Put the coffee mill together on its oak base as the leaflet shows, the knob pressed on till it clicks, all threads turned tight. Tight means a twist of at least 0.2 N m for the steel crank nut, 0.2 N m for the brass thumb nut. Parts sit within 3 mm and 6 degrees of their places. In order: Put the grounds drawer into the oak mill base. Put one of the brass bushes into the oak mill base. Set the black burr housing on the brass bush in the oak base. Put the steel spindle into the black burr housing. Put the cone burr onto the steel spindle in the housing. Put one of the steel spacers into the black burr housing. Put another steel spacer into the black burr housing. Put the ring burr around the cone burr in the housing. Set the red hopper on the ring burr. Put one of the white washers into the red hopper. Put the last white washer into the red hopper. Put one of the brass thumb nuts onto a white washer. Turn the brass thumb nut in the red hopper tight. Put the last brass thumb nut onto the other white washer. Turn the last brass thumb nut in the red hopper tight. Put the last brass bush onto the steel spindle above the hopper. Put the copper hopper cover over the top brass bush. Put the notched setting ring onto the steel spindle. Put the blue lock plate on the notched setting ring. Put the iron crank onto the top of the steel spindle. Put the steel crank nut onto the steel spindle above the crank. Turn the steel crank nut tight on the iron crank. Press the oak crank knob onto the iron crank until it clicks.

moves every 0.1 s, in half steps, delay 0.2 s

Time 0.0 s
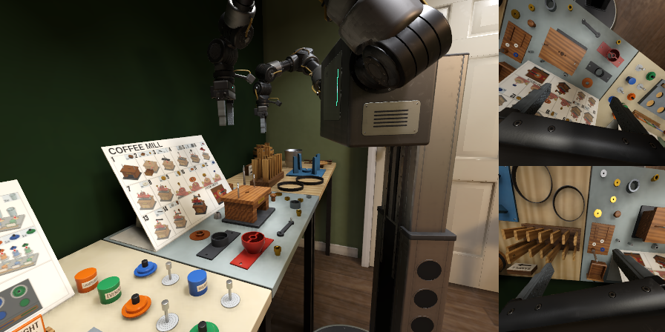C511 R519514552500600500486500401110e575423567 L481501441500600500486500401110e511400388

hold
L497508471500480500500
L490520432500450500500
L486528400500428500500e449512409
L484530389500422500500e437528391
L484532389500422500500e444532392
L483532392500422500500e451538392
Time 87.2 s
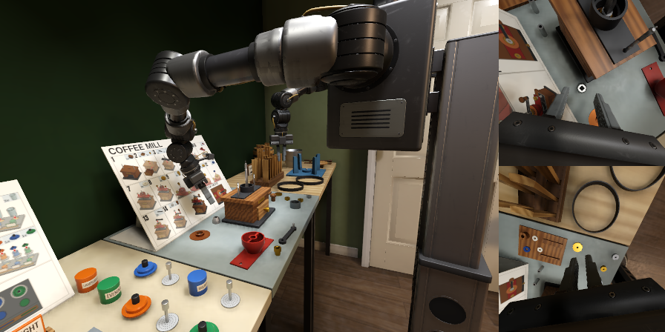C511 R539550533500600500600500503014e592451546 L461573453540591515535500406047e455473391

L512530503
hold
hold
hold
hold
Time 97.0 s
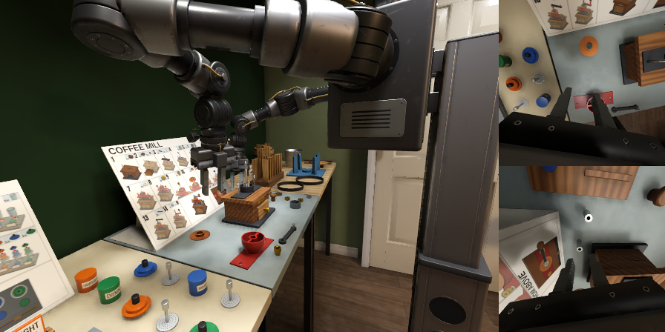C511 R482575498494595469598500481027e544480513 L470547402492599510574499567038e448456347

R500510496500500500500 L468510444
R502500501 L484504472
hold
hold
hold
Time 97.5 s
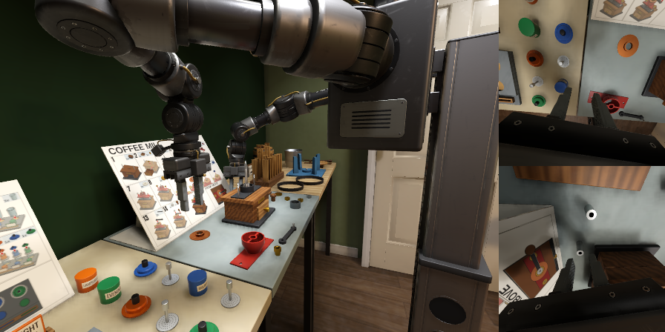C511 R482580495494594468598500481027e543486510 L461550386500600500555500584038e450459331

L500500500
R501512498
R500536500
R500544500
R497530501
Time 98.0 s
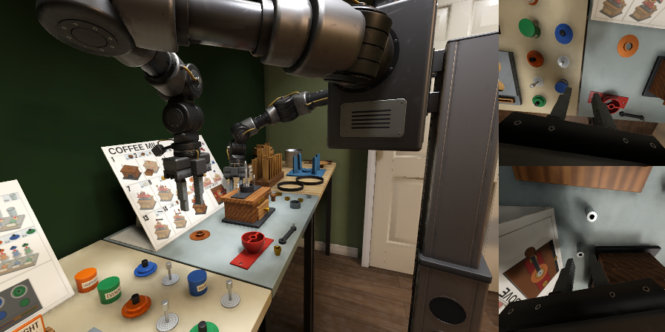C511 R482582495494594468598500480027e543486510 L461550386500600500555500584038e450459331

R499514502
hold
hold
R501500498500500500480
hold
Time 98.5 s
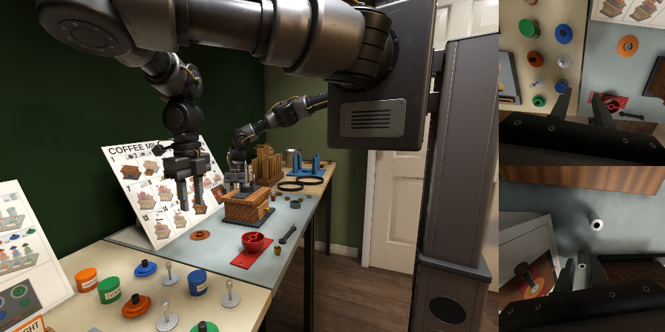C511 R481588496494594468598500481027e542491506 L461550386500600500555500584038e450459331

hold
hold
hold
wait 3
R500470500
R497440501
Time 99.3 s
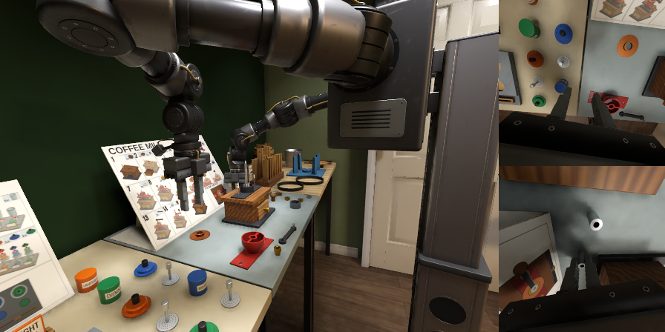C511 R482588496494594468598500481012e542491506 L461550386500600500555500584038e450459331

R477416503
R462410498
R461406479501504498500
R475410455501510498500
R495418434500516500500e513442529
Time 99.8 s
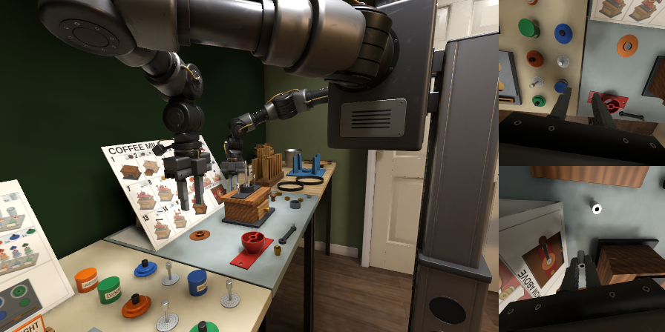C511 R477573496493594468598500480012e540482507 L461550386500600500555500584038e450459331

R511422427500520500500
R519426421499524502500
R520432416499524502500
R521442410498518499500
R524450405499514497500
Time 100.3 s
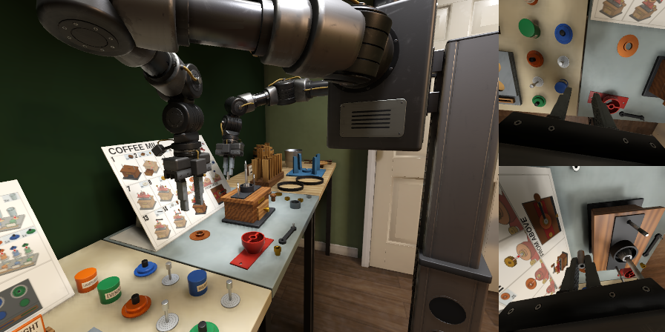C511 R476551480489595470594500466012e543468512 L461550386500600500555500584038e450459331

R533470401
R539488402e489496484
R536508424 Le501494503
R524516452
R513514475
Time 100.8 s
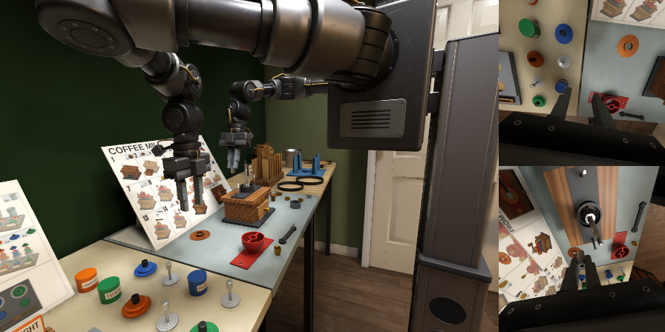C511 R483541455486595472590500456012e542465510 L461550386500600500555500584038e450459331

hold
hold
hold
hold
R501516498499500502500
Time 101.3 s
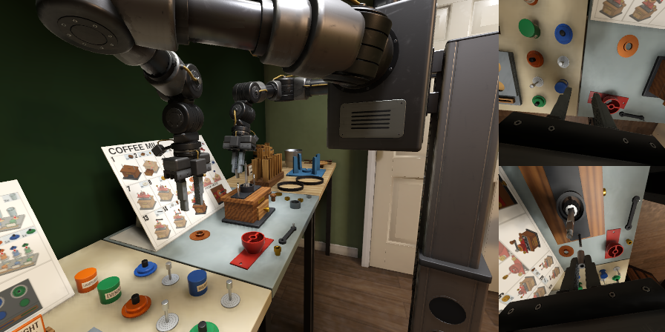C511 R486543448486595471590500456012e541466509 L461550386500600500555500584038e450458331

R501530498
R501530498
R500520500
hold
R503504499
